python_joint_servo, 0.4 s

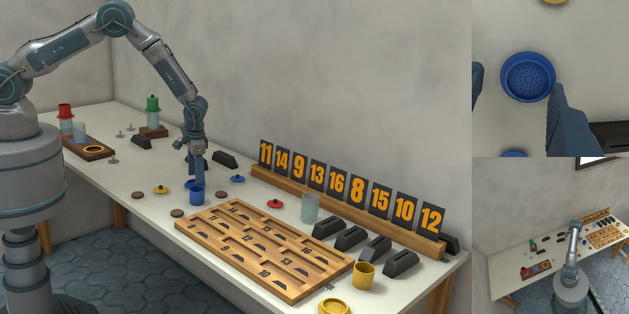R joints 32 54 91 13 37 -27, 551 -283 46, 4 13 -99, 26 96 14, 74. Torso joints 246. Base. Camera -262 -1631 740, 55 75 -37, 81 -58 3
arm.servo_j([0.554, 0.940, 1.596, 0.222, 0.649, -0.472])
arm.gripper.move(0.074)
torso.move(0.246)
base.move(0.000, 0.000, 0.000)

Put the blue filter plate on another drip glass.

arm.servo_j([0.550, 0.937, 1.602, 0.223, 0.646, -0.469])
